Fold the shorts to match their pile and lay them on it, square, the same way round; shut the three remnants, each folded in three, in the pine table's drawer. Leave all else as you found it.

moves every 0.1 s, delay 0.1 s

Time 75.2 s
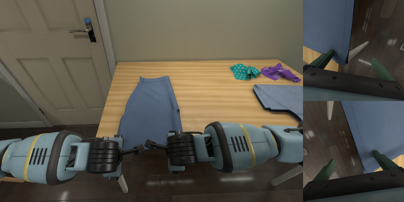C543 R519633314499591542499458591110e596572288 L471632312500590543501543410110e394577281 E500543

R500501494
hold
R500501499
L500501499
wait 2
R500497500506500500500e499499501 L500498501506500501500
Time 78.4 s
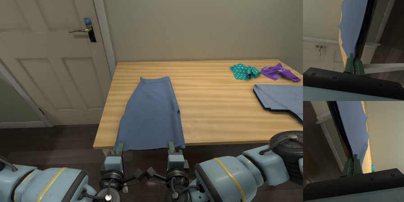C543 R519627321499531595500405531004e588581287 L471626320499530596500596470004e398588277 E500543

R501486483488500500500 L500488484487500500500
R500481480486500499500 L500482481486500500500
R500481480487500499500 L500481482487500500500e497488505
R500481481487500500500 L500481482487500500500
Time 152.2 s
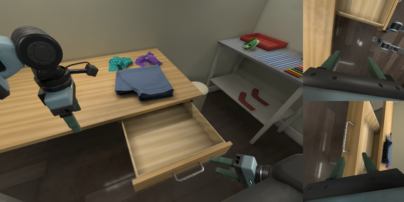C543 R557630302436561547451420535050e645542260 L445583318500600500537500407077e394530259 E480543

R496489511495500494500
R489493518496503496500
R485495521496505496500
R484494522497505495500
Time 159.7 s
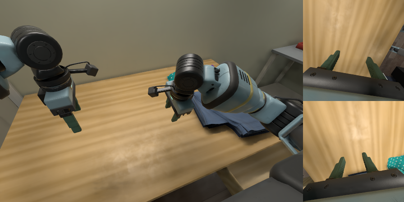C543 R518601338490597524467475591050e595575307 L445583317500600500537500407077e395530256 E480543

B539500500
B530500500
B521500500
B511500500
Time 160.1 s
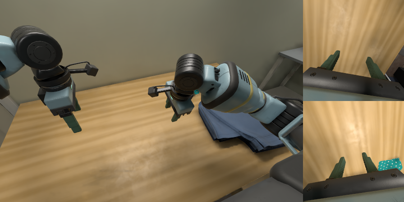C544 R518601338490597524467475591050e595575309 L445583317500600500537500407077e395530257 E480543

hold
hold
hold
hold
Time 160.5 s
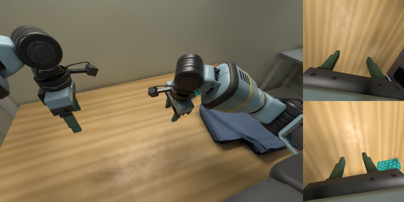C543 R518601338490597524467474591050e594576311 L445583318500600500537500407077e394530259 E480543

hold
hold
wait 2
E500506
E500512
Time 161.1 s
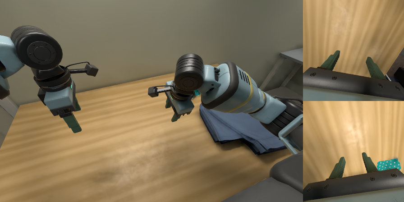C543 R518601338490597524467474591050e594576310 L445583317500600500537500407077e394530259 E480543

E500513
hold
hold
hold
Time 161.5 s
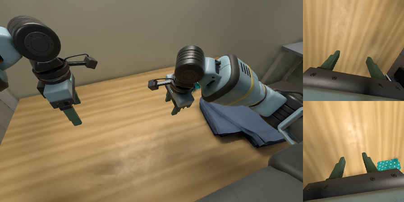C546 R518600339490597524467474591050e594575311 L445582318500600500537500407077e394529260 E480546

hold
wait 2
R507503512499507500500e506491501
R514507525497514500500e508488501
R518508531496517501500
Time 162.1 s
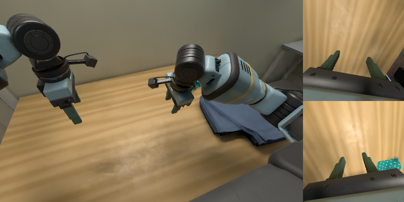C546 R519600341491597524470475592050e595573311 L445582318500600500537500407077e394529260 E480546

R517508530497517501497
R517508529497517500497
R517508528497517500500
R517508529497517500500
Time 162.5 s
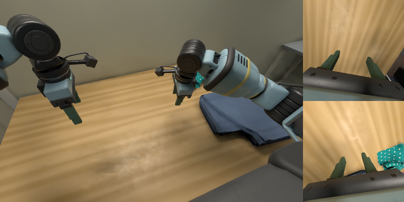C546 R527604354496598520494480598047e596572311 L445582318500600500537500407077e394529260 E480546

R517508530497517500500
R516508530497517501500
R516508529497517501500
R517508529497517500500
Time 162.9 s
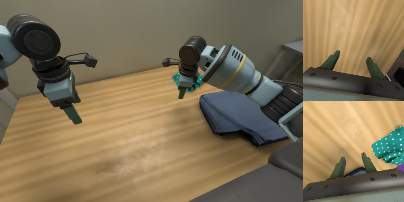C546 R535608368500599514523486596047e593571313 L445582318500600500537500407077e394529260 E480546

R516507529498516500500
R516507529498516500500
R516508528497517500500
R516508529497517500500
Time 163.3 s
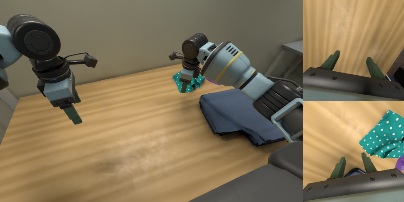C546 R542611380503600509546490588047e586569316 L445582318500600500537500407077e394529260 E480546

R515507527497516500500
R509504517499510500500
hold
hold
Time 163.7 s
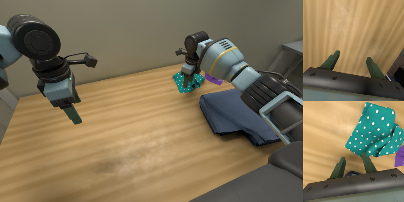C546 R547614389504600505561493579047e580567318 L445582318500600500537500407077e394529260 E480546

R501500500
R499502500
R493512501
R487522502
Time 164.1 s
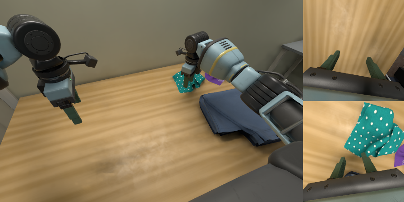C546 R547614389504600506561493579047e580567318 L445582318500600500537500407077e394529260 E480546

R485527502
R485526502
R491521501
R497516500
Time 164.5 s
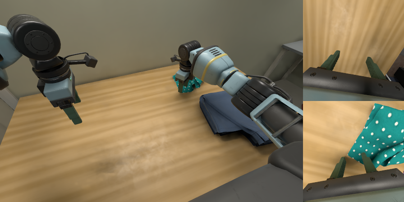C546 R541624390504600506561493579047e573570318 L445582318500600500537500407077e394529260 E480546

R500508500
R500505500
hold
hold
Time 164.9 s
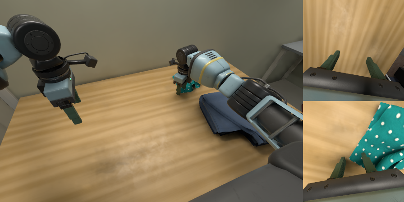C546 R540627391504600506561493579047e571571318 L445582318500600500537500407077e394529260 E480546

R500504500499500500493
R500504500499500501488
R501503501
R502503501499500500494
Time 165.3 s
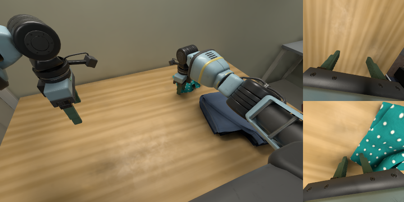C546 R540627390503600504561495579035e571571318 L445582318500600500537500407077e394529260 E480546

R502503501499500500500
R502503501499501500493
hold
R500503499499500501494
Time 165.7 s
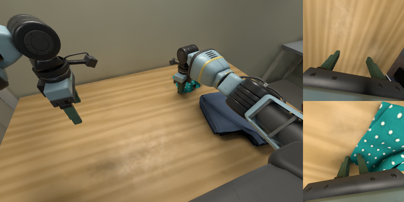C546 R540627390502600503561496579022e570571318 L445582318500600500537500407077e394529260 E480546

hold
R500503499498500501495
hold
R500503499498500501496
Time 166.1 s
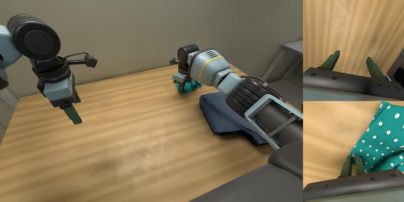C546 R540627390501600502561498579012e570570318 L445582318500600500537500407077e394529260 E480546

hold
R499504498
hold
R500504499499500500495
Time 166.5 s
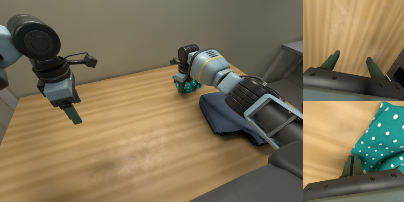C546 R540627390500600501561499579006e569570319 L445582318500600500537500407077e394529260 E480546

hold
hold
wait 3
R500495499
R500487499
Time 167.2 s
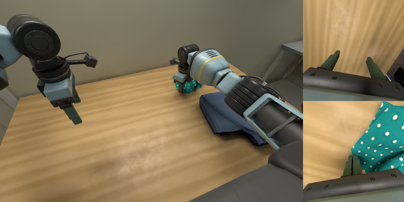C546 R540627390500600501561499579002e569570319 L445582318500600500537500407077e394529260 E480546

R500481500
R500480500
R500487500
hold
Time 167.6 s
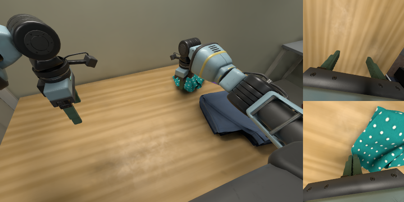C546 R540620390500600500561500579002e571568319 L445582318500600500537500407077e394529260 E480546

hold
R498486498503497501500
R494471496505493502500e522495498
R493465495506492502500
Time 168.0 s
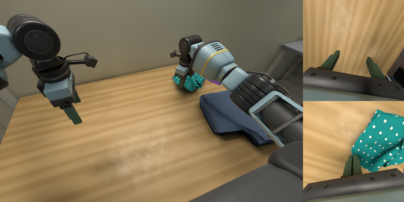C546 R539613389499600504558497582002e575566319 L445582318500600500537500407077e394529260 E480546

R493466495506492502500
R493466495507492503500
R493466495507492503500
R493466495506492502500
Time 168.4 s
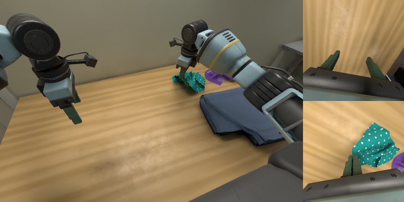C546 R536598387494599514548490587002e582564318 L445582318500600500537500407077e394529260 E480546

R492466495506492502500
R492465495506492502500
R493465495507492502500
R493466495507492503500
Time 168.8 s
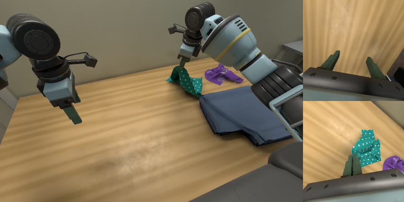C546 R533584385489597523538483591002e585560318 L445582318500600500537500407077e394529260 E480546

R492466495507492503500
R493466495506492502500
R491467493506491502500 L499500499501500499500
R485469487505490505500 L494499493505502496500
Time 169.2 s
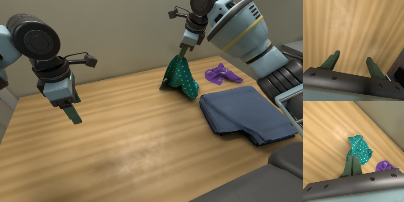C546 R530571383483594529529476593002e586557318 L445582318500600500537500407077e394529260 E480546

R478474479504488507500 L488497487510503493503
R474475475503487508500e504497499 L484496483512504491500
R473476475502487509500 L484495482512504491500
R475476476502487509500 L485495483512504491500
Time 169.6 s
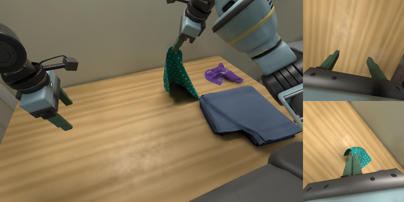C546 R519558373467589530513473595002e587554319 L439580312512598516533512406080e380532246 E480546

R475476475502486509500 L485495483512504490500
R474476475503487509500 L485495483512504491500
R474475474503487509500 L485495483512504491503
R475475474502487508500 L485495483512505491500
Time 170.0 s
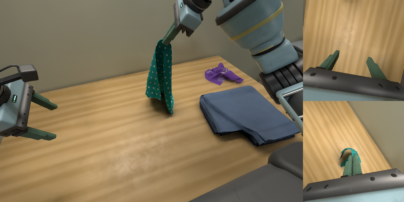C546 R509549363452583526500470595002e586554319 L433578305525592531530523407080e371536232 E480546

R475475474502486508500 L485495483512504490500
R475476475503486509500 L485494482512504490500
R475476475503487509500 L485494482512504491503
R476475474502487509500 L486493482512505491500
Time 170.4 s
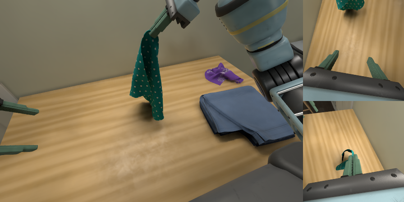C546 R499538352437576518485465593002e581554320 L427576298539580544528536411086e364542212 E480546

R476475474502487509500 L486493483512505491500
R476475474503487509500 L485494483512504490500
R477477475503488508500 L485494483511503491500
R486485484502492505500 L490496489507502495500
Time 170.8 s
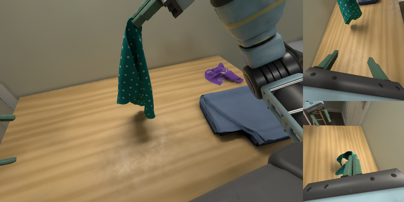C546 R487526339425565507472459587002e573552322 L420573289554564556529548417086e363545187 E480546

R495495495 L497498496503501498500
hold
hold
hold
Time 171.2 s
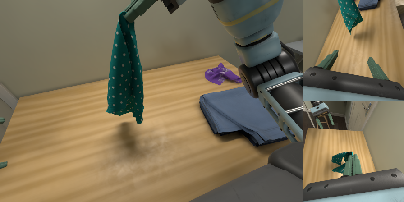C546 R486525338423564505470458586002e572552322 L419572288555561557529550418086e363545184 E480546

E505496
E524481
E546464
E559453
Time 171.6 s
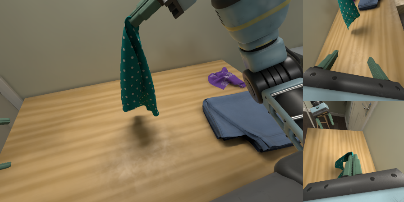C543 R494526338424564511477458588002e579553315 L423573294559561552522550416086e360546194 E484542

E550460
hold
hold
hold
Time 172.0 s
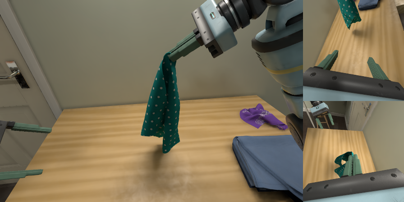C535 R512529337427564523492458590002e592556300 L435576304567561542508550414086e356549217 E494535

hold
hold
hold
hold
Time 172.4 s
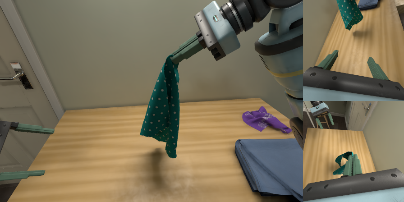C535 R513529337427564524492458590002e592556300 L436576305568561541508550414086e356549218 E494534

hold
hold
hold
hold
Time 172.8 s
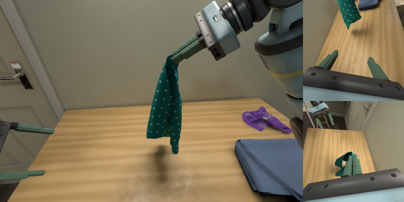C535 R513529337427564524492458590002e592556300 L436576305568561541508550414086e356549218 E494534

hold
hold
hold
hold
